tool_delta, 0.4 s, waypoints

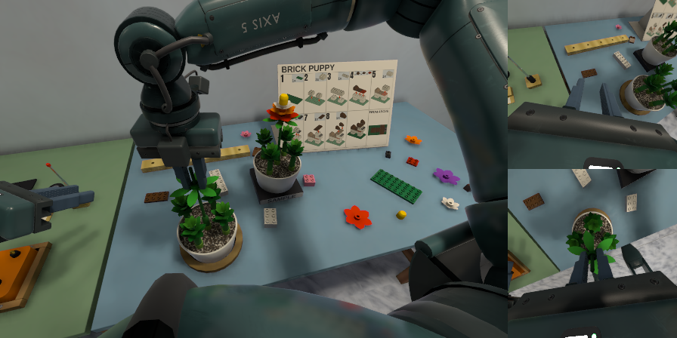R -103 275 246, 0 100 0, 100 0 2, 17. L -329 316 249, 28 61 74, 94 -1 -35, 30. Base. Head -19 45. Camera 497, 0 71 71, 100 0 0

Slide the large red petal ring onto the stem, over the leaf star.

R504500490500500499512 B500500500
